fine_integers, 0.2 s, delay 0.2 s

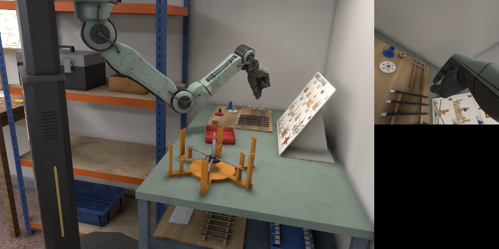R 833 -31 135, 24 -7 -97, 88 43 19, 0, tips 20 43 149, 22 70 151, 8 52 90, -13 49 80. Base. Camera -207 -1142 470, 47 82 -32, 87 -49 3
83310,-3120,13455,15495,24476,1052,0,1974,4282,14901,2189,6957,15053,781,5216,8973,-1338,4853,7981,0,0,0

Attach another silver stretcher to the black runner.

90521,4693,9405,12003,24100,-614,0,1973,4262,14907,2188,6976,15059,805,5211,8976,-1336,4853,7991,25,0,3
